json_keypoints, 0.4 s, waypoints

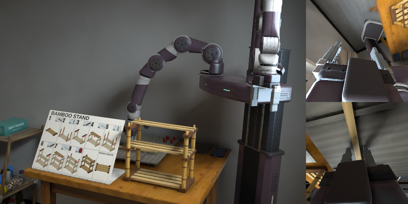R 400 -405 49, 5 4 -100, -69 -72 -7, 38. L 194 353 426, 1 1 -100, 1 -100 -1, 94. Base. Camera 1201 1410 695, -44 -87 -19, -89 44 5
{"right": {"points": [393.5, -409.9, 168.7, 419.8, -383.9, 50.9, 379.6, -425.7, 47.1]}, "left": {"points": [193.4, 351.9, 546.3, 194.6, 295.8, 425.9, 193.7, 409.8, 426.7]}, "base": [0.0, 0.0, 0.000]}

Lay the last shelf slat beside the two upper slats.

{"right": {"points": [393.5, -410.1, 167.7, 406.6, -397.9, 48.7, 392.7, -412.3, 47.3]}, "left": {"points": [193.2, 352.4, 546.2, 194.4, 296.1, 425.9, 193.5, 410.1, 426.5]}, "base": [-0.1, 0.0, 0.000]}
